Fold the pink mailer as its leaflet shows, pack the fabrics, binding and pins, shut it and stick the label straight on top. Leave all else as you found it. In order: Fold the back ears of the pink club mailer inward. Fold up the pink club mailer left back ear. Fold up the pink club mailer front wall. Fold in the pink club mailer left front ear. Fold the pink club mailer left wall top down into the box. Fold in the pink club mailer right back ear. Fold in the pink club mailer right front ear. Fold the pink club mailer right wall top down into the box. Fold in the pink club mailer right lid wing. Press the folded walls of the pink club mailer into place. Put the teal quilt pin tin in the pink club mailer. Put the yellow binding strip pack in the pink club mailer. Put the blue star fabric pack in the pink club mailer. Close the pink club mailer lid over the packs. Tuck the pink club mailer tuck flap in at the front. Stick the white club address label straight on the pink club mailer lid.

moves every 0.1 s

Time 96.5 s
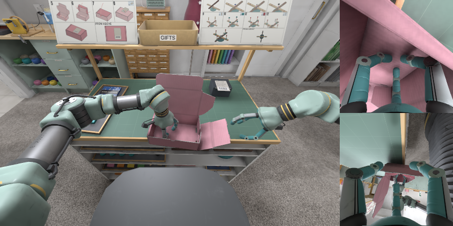C546 R579612336437575521446477419067t500459647i536520647m464521647e643558261 L499633346514599507420508560029t500518640i516491641m474485646e423575321 E500546

R493539500489515503500t500498500i502501500m498501500e497507508
R468516502
R450489505499502499500t500496500i503502500m496502500
R444474507501499497500
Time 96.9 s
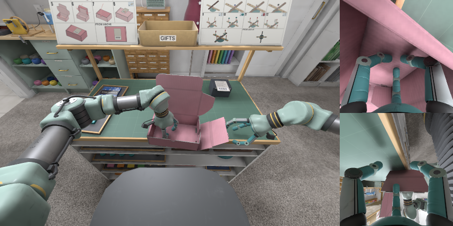C546 R573621337438576521436468430070t500456647i538521647m463521647e642560265 L499634346514599507420507560029t500518640i516491641m474485646e423575321 E500546

R446472507501499493500t500495500i504503500m494504500
R448477506500500489500
R449484506500500486500t500494500i505503500m493505500
R448492507500500485500m494504500
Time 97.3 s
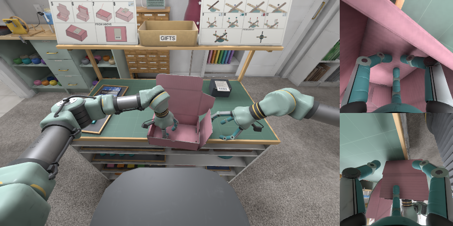C546 R556613339446581521434475429081t500451647i542524647m457524647e637557277 L499634346514599507420508560029t500518640i516490641m474485646e423575321 E500546

R455499507501498485500t500494499i506503500m492505499e468487552
R466503506502497485500m493504499
R479507505502495486500t500494500i506503500m491506499
R487510505502494489500t500496500m490506500
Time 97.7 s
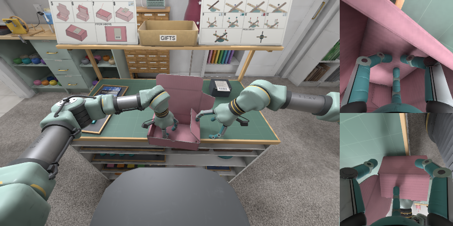C546 R544614341460589521433487427093t500445646i547527647m454526646e627553292 L499634346514599507420508560029t500518640i516491641m474485646e423575321 E500546

R491511504502494493500t500501500i500501500m493505500
R493510503501495497500t500502500i498499500
R494507502500496501500t500505500i496498500m504498501
R494505502499497503500m505497501
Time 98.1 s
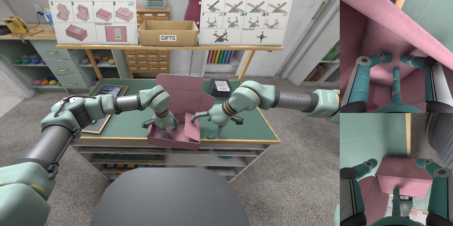C546 R542617342463591521437492423097t500445647i548528647m448529646e624553296 L499634346514599507420508560029t500518640i516490641m474485646e423575321 E500546

R494504502498498504500t500503500i496497500m506497501
R494504502498498504500i496498500m505498500
R494504502499498504500t500502500i496497500m505498500
R494504502499498504500t500504500i496498500m505498500
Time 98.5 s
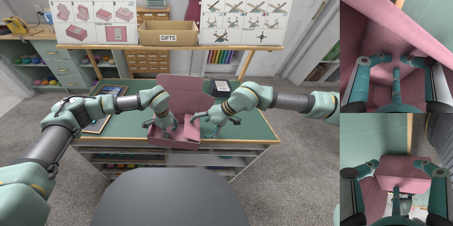C546 R540618343458589518440487421087t500449647i543525647m453526646e624555296 L499634346514599507420508560029t500518640i516490641m474485646e423575321 E500546

R494503502499497503500t500505500i496497500m505498500
R494503502499497503500t500505500i496498500m505498500
R494503501499497503500t500505500i496498500m505498500
R494503501499498504500t500505500i496498500m505498500
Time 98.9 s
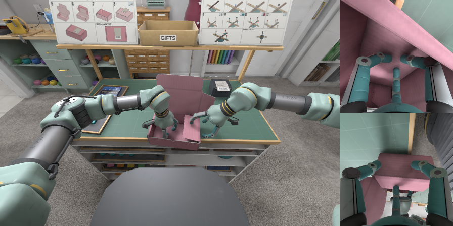C546 R538619343453587516443484420076t500455647i539522647m458523646e624557296 L499634346514599507420508560029t500518640i516490641m474485646e423575321 E500546

R493503501499498504500t500505500i496498500m509496501
R494503502499498504500t500505500i496497500m505498501
R495503501499498503500t500504500i496498500m505498500
Rt500501500i499499500m501500500
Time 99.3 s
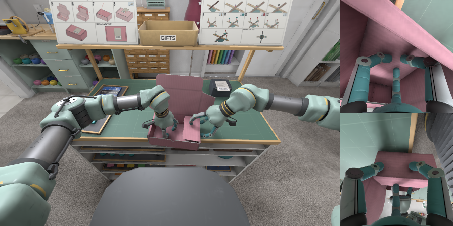C546 R537620344449585514445480419064t500460647i534520647m463520647e623559296 L499634346514599507420508560029t500518640i516490641m474485646e424575321 E500546

Rt500505499i493496498m507497498
R498500500m507497499
hold
hold
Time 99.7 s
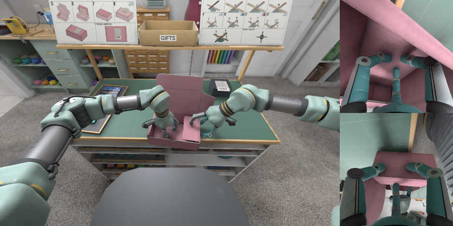C546 R536620344448584513446480418058t500464646i531517646m466519646e623559296 L499634346514599507420508560029t500518640i516491641m474485646e423575321 E500546

hold
hold
Rt500501500i497500500
R498500500500500499500t500499500i499501500m501500500
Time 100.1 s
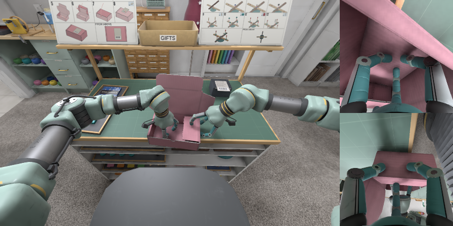C546 R536620344448585513446480418057t500464646i531516646m467519646e623559296 L499634346514599507420507560029t500518640i516491641m474485646e423575321 E500546

R497503499499500492500t500498500i500502500m500501500
R495506499498501485500t500499500i499501500m501500500
R495509499497501482500t500503499i496499499m504498499
R496511499498501483500
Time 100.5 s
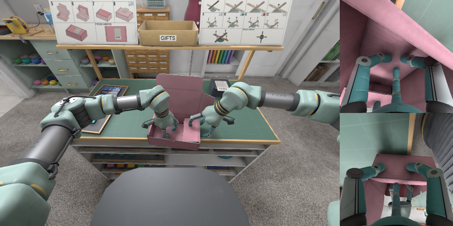C546 R536622343459590512443485419057t500463646i531517645m467518646e619556301 L499634346514599507420507560029t500518640i516490641m474485646e423575321 E500546

R498512500498501487500
R499511500499501491500t500501500
R499511500499501494500
R499510499499500494500
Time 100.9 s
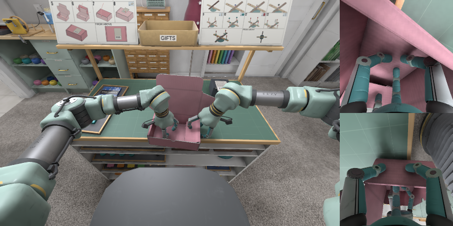C546 R536625343470595511441491420053t500465645i528515645m469518645e614554305 L499634346514599507420508560029t500518640i516490641m474485646e424575321 E500546

R500508499499500492500e487494511
R500506499498501489500t500504500i496499500m505498500e482490514
R500504500498501487500e478487516
R500504500498501486500t500504500m506498500e475485517
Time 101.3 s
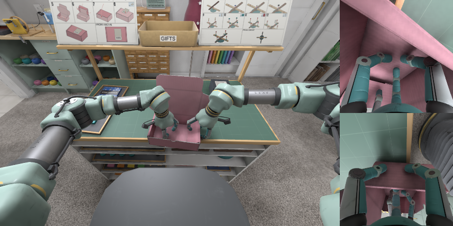C546 R536627343481598510440496420047t500468645i526515645m470516645e610552309 L499634346514599507420508560029t500518640i516490641m474485646e424575321 E500546

R500504500498501485500t500503500i497498500m506498500e474487517
R500503500498502485500t500503500i496498500m506497500
R500503500498502485500t500503500
R500504500498501486500t500504500i496498500m505497500
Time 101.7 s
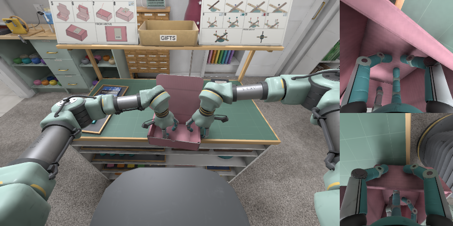C546 R536628343497600508439504421040t500472645i522513645m474515645e601548314 L499634346514599507420508560029t500518640i516490641m474485646e424575321 E500546

R500505500498501486500t500505499i495498499m506497499
R499504500498501487500t500505499i494497498m508496498
R499503500499501490500t500506499i494497498m509495498
Rt500506499i493496498m509495498
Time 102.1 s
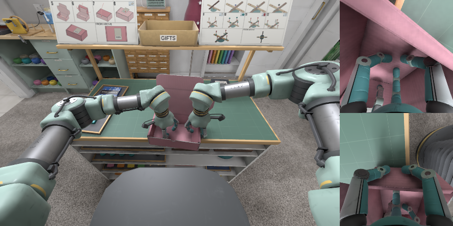C546 R536629343510599506439511421032t500476645i520510644m477513645e593545318 L499634346514599507420508560029t500518640i516490641m474485646e424575321 E500546

Rt500506498i492496497m510494497
Rt500507498i491497497m511494497
R500500500500500500500t500507497i491497496m512493496 L500500500500500500500
Rt500508497i491497496m513493495
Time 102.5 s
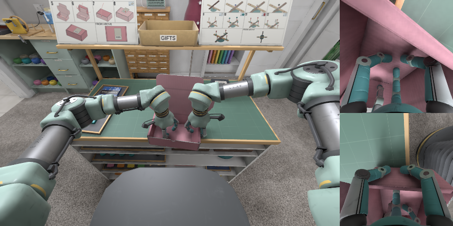C546 R536629343511599506439511422029t500477645i518507644m477513645e592545319 L499633346514599507420507560031t500520641i517490642m474485646e424575321 E500546

Rt500508496i490497495m514492494
Rt500509496i489497495m515491494
Rt500509496i489497495m516490494
Rt500510496i488496495m516490493
Rt500507497i492499497m513492495 L499507498i506496503
Rt500501500i499503501m506496499 L499512498
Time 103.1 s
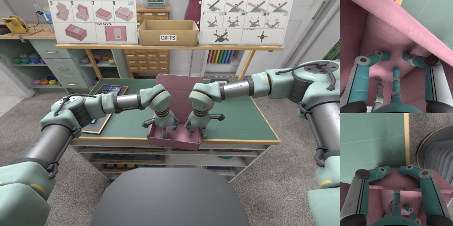C546 R536629342510599506439511422027t500478645i516505643m478514645e592544318 L499633346514599507420507560036t500524643i521488643m474485646e424574321 E500546

Rt500492502i510509504m496501502 L499514498
R500501499t500494502i509509504m498501502
Rt500493501i509510503m497502502
Rt500500501i502503501
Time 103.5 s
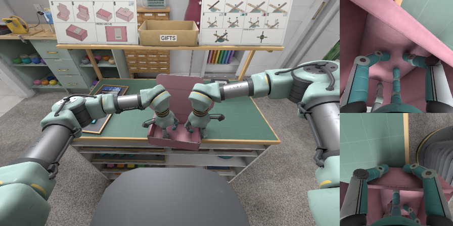C546 R536629343511599506439511422041t500471647i524514647m474515647e592545319 L499633346514599508420507560036t500524643i521488643m474485646e424574321 E500546

R500501500t500504499i494497498m504498499 L499514498
R500501500500500499500t500510497i487492495m512493496
Rt500517493i478487489m522487490
R500501500t500519491i476487486m526485486
